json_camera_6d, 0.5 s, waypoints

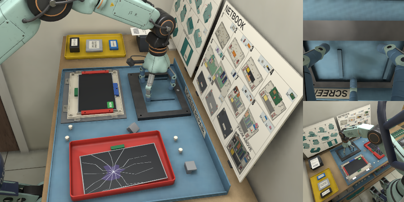R 9 -47 1037, -7 77 63, 32 -58 75, 107, tips 0 -62 147, 53 30 147, -54 31 147. Base. Camera 662, 6 -77 -64
{"arm": {"position": [0.009, -0.047, 1.037], "rotation": [-0.945, -0.256, 0.206, 0.321, -0.583, 0.746], "gripper": 0.107, "thumb": [0.000, -0.062, 0.147], "index": [0.053, 0.030, 0.147], "middle": [-0.054, 0.031, 0.147]}, "base": [0.000, 0.000, 0.000]}

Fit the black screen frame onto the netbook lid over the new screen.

{"arm": {"position": [0.010, -0.042, 1.041], "rotation": [-0.946, -0.247, 0.209, 0.318, -0.590, 0.742], "gripper": 0.108, "thumb": [0.000, -0.062, 0.147], "index": [0.053, 0.031, 0.147], "middle": [-0.054, 0.031, 0.147]}, "base": [0.000, 0.000, 0.000]}
